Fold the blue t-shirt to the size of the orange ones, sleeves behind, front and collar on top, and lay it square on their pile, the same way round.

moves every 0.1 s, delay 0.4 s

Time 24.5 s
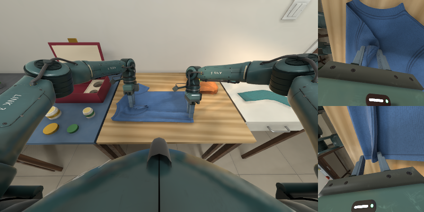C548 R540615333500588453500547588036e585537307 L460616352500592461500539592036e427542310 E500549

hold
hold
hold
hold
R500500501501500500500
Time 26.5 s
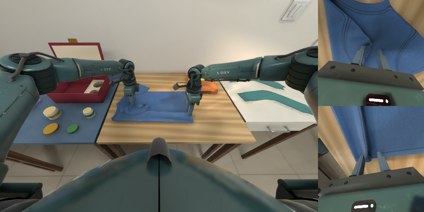C548 R540616342500599483500517599036e590530304 L461618361500600491501509600036e420538309 E500549

R500493514 L499488513
R500488511502500500497 L498483511
R499486509 L498483509
R499487507 L498485506
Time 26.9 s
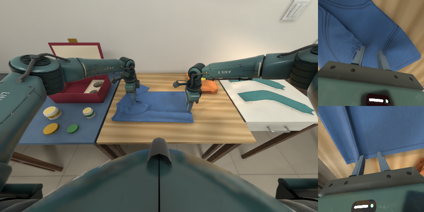C548 R540616349500600497501503600036e590529304 L461618370500600499501501600036e424539310 E500549

R499491505 L498489503
R499494503 L499493502
R500497501 L499497501
hold
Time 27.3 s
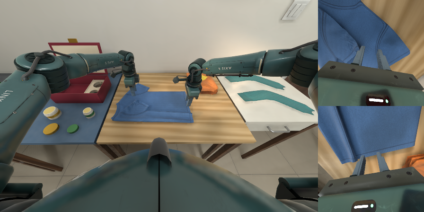C548 R540610354500600500501500600033e589528304 L460611375500600500501500600036e427537311 E500549

hold
hold
B504500500
B516500500
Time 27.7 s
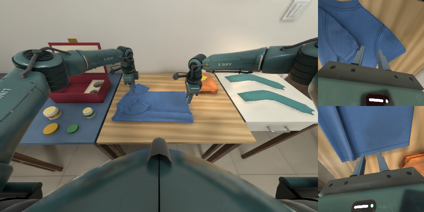C548 R539608355500600500501500600033e589527304 L460608375500600500501500600036e427536311 E500549

B532500500
B545500500
B550500500
B546500500
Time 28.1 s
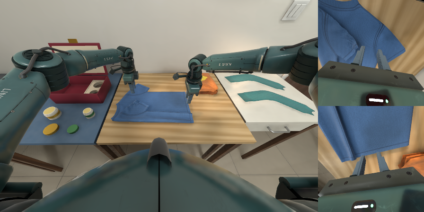C548 R539608355500600501500499600033e589527303 L460608376500600500501500600036e427536310 E500549

B535500500
B518500500
hold
hold
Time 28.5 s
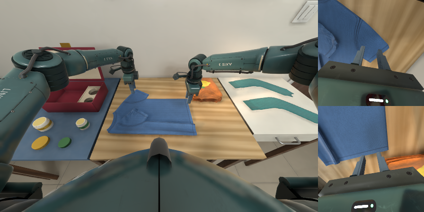C548 R539609355500600500501500600033e589527304 L460609375500600499501501600036e427536310 E500549

hold
hold
hold
hold
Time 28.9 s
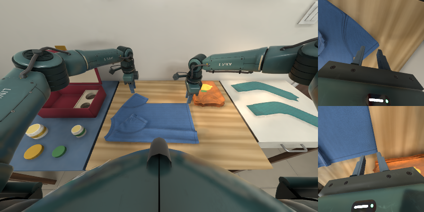C548 R539608355500600500501500600033e589527305 L460608376500600500501500600036e427536311 E500549

R500502500 L500502500
R500504501 L500504501
R500507501 L500508502
R500510501 L500510503
R499513501 L501513503
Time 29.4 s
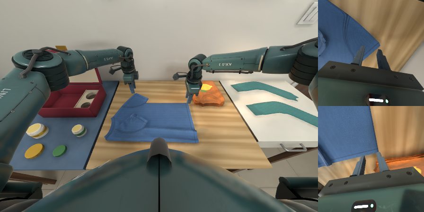C548 R539609355500600500501500600033e589527304 L460609375500600500501500600036e427536311 E500549

R499515501 L501515504
R500515501 L500515504
R500514501 L500514503
R500511500 L500512501
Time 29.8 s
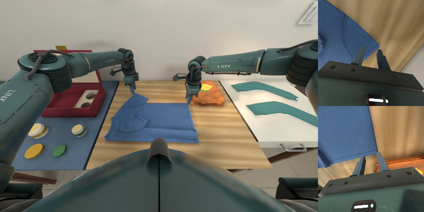C548 R539612355500600500501500600033e588530305 L460612376500600500501500600036e429539311 E500549

R500510500 L500511500
R500508500 L500508500
R500505500 L500505501
R500503500 L500503500
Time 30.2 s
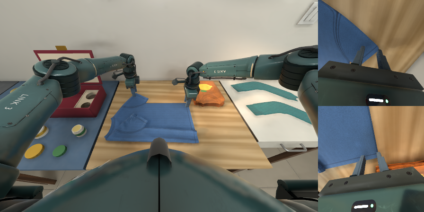C548 R539618356500600500500500600033e587533306 L460618378500600500501500600036e432544311 E500549

R500503500 L500502500
hold
L500502500
hold
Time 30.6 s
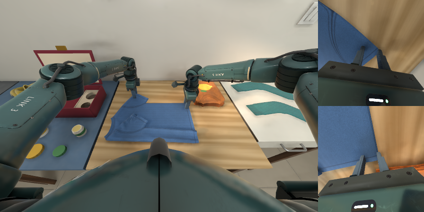C548 R539621356500600500501500600033e587534306 L460621378500600500501500600036e433545311 E500549

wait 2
R500503499500500500495 L500502499500500500495
R500503498500500500490 L500502498500500500490
R500502498 L500502497
R500502498500500500497 L500502498500500500495
R500503497 L499502497
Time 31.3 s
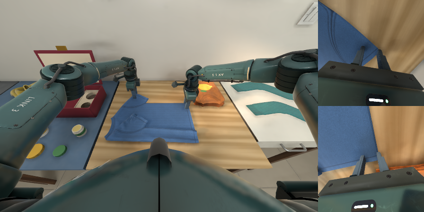C548 R539621356500600500501500600031e587534306 L460621378500600500501500600034e433545311 E500549

R500503497500500500496 L499502497500500500496
R501503497 L499502497
R501503497500500500495 L500502497499500500495
L500502497
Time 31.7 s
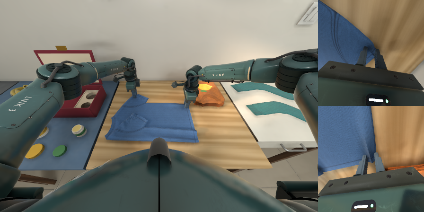C548 R539621355500600500501500600020e587534306 L460621377500600500501500600021e431545311 E500549

R501503497500500500494 L500502497500500500494
R500503496500500500494 L500502496500500500494
R500503496 L499502496
hold
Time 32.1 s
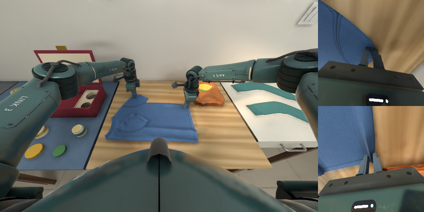C548 R539621354500600500501500600012e588534306 L460621376500600500501500600012e430544311 E500549

hold
R501503498499500500490 L500502499
hold
hold
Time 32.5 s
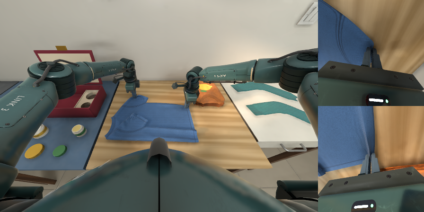C548 R539621353500600501501499600005e589533305 L460621374501600500501500600005e428543311 E500549

hold
hold
hold
R500502499 L500501499
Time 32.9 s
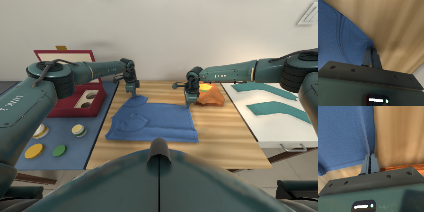C548 R539621352500600500501500600004e589533305 L460621374501600500501500600005e428543311 E500549

L500499499500500501500
R500501499501500500500 L500496499
R500499499502500500500 L500493500501500500500
R500498499502500500500 L500489499502500500500
R500496499502500500500 L500486498502500500500
R500494499503500500500 L499484496503500500500
R500493498503500500500 L499482494503500500500
R500492496504500500500 L500480490503500500500
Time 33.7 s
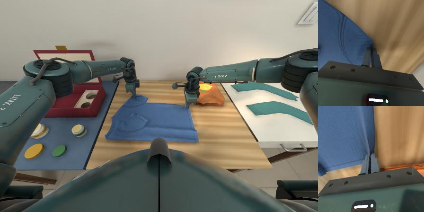C548 R539620352500600502501498600004e590533305 L460619374500600501501499600005e425541310 E500549

R500492495505499500500 L500478487503500500500
R500492494505499500500 L500478483504500500500
R499492494504500500500 L499480481504500500500
R499493493504500500500e504489496 L499482479504500500500
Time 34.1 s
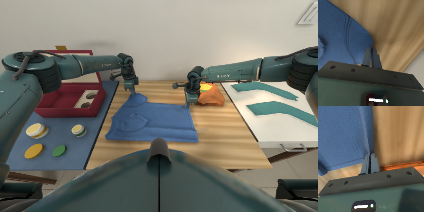C548 R539618351500600506501494600004e592530303 L460612371500600506501494600005e419534308 E500549

R500493493504500500500 L499483477503500500500
R500494492504500500500 L500486475503500500500e483483488
R500495491505500500500 L500488474503500500500
R500496491505500499500 L500491473503500500500
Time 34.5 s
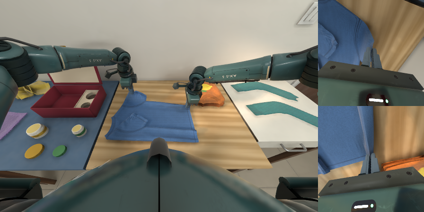C548 R539614348500599513500487599004e594526301 L459603364500599512501488599005e410527304 E500549

R500497491505500499500 L499494472504500500500
R500498490504500500500 L499496472504500500500
R500499490504500500500 L499498473503500500500
R500500491504500500500 L499502473503500501500
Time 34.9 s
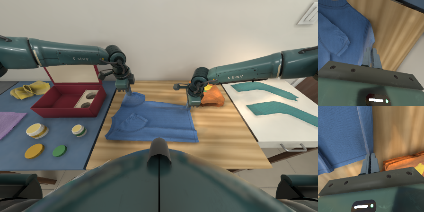C548 R539612345500598520500480598004e597523299 L460597353500598517501483598005e402520299 E500549

R499501491505500500500e508504496 L499505473504499501500
R499501491505500500500e509508496 L500507475504500500500
R500502492504500500500e507508497 L500510477504500500500
R500504493504500500500 L500513479503500500500
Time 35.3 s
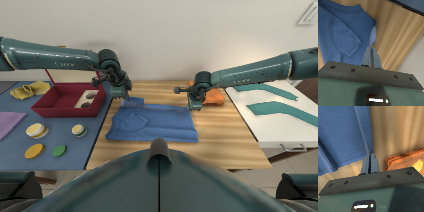C548 R539611340500597526500474597004e599522298 L459595341501597523501477597005e396519294 E500549

R500505493505500500500 L499515480503500500500
R500505494505500500500 L499517483504500500500
R500506495505500500500 L499519485504500500500e501508502
R500506497504500500500 L500519489503500500500
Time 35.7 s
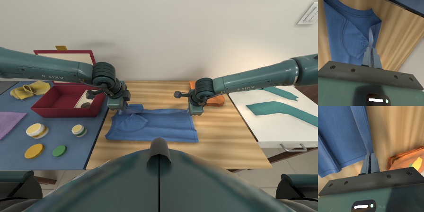C548 R539612337500595532500468595004e602525297 L459599330500596529500471596005e393520292 E500549

R500506497503500500500 L500517492503500500500
R500505498503500500500 L500516495
R500504499503500500500 L500514497502500500500
R500504500502500500500 L500511499502500500500
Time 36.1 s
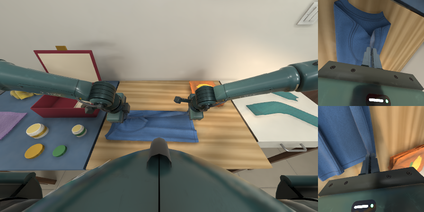C548 R539614334500592539500461592004e603527296 L459607322500594535500465594005e392523292 E500549

R500503500502500500500 L500508499502500500500
R500502500 L500505500
L500504500
hold
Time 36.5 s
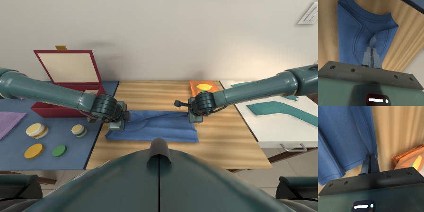C548 R539616333500590543500457590004e603529296 L459613320501593538500462593005e393528293 E500549

hold
hold
hold
hold
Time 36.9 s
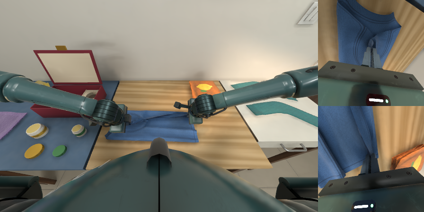C548 R539617333500590544500456590004e603530297 L459615320501592539500461592005e393529294 E500549

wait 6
R500501499 L500500498
R500501498 L500500496
R500501496 L500501494
R500501495 L500501493
R500501494 L500501493
R500501495 L500501493
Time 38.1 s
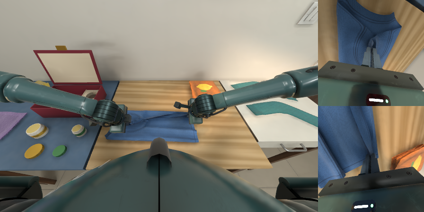C548 R539617333500590544500456590004e603530297 L459615320501592539500461592005e393529294 E500549

R500500496 L500501494
R500500497500500500510 L500500495500500501509
R500499498 L500500497
R500499498500500500512 L500499498500500500513
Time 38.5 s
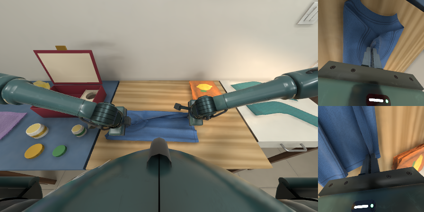C548 R539617331500590544500456590004e603530296 L459615317501592539500461592005e393530293 E500549

R499498498 L500498498
R499498497500500500507 L500498498500500500507
R500498497 L500498498
R500498498500500500507 L500498498500500500507
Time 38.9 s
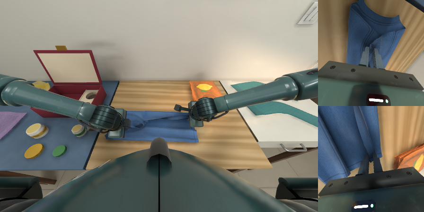C548 R539617330500590544500456590018e604530296 L459615315500592539501461592018e393530293 E500549

R500498498
R500498498 L500499499
hold
L500499500
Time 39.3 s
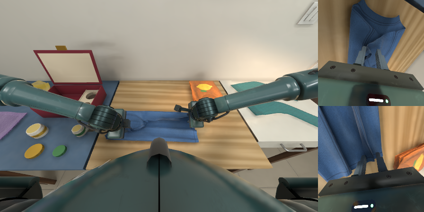C548 R539616328500590544500456590036e604530296 L459614314500592539500461592036e392530293 E500549

hold
hold
R500500499 L500500499
R500500498499500500500 L500500497499500500500
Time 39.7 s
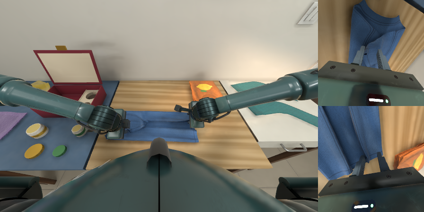C548 R539616328500590544500456590036e604530296 L459614314500592539500461592036e392530293 E500549

R500500496498500500500 L500500495496500500500e500495500
R500499495497500500500 L500500494495500500500e500494500
R500499493495500500500 L500500493493500500500e499496499
R500499492494500500500 L500500490491500500500e500495499
R500498493494500500500 L500499490490500500500
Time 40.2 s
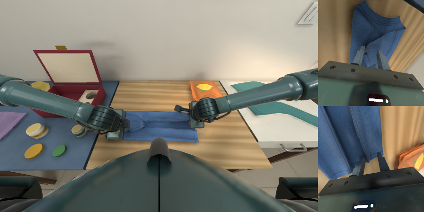C548 R539616327500591543500457591036e604529296 L459614312500593536500464593036e392529293 E500549

R500497493493501500500e499491500 L500499491490500500500
R500496494492502500500 L500498492490501500500
R500495496492503500500 L500497493491503500500
R500490497491507502500 L498492495492507500500
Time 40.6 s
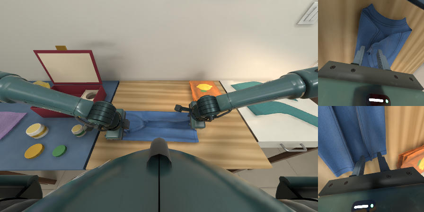C548 R539615324500594534501466594036e605528295 L459614308500597523500477597036e392527293 E500549

R500484498490511503500 L496487496492510501500
R500481499490513502500 L494484496493512501500
R500482499491513502500 L494484497494512501500
R500487499492514502500 L494489498495513501500
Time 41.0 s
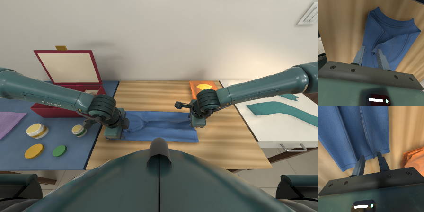C548 R539613322500597523506477597036e604525295 L459612306501599511506489599036e391525292 E500549

R500493500494515502500 L494495499496513501500
R500498501497517501500 L494499500498513500500e498497496
R499499501499518501500 L495500501500514500500
R500499502500518501500e498498501 L495500500500515500500
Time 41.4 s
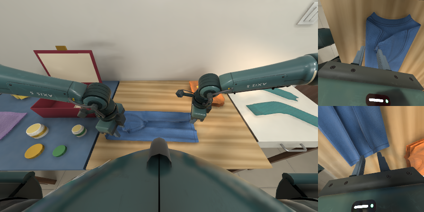C548 R539605321500600509527491596036e605522294 L456606304500600502524498597036e389521288 E500549

R500500503500519501500 L494500500500514500500
R499500503500519501500 L494500500500514500500
R499499503500518500500 L495500500500514500500
R500499505499518500500 L495500500500514500500
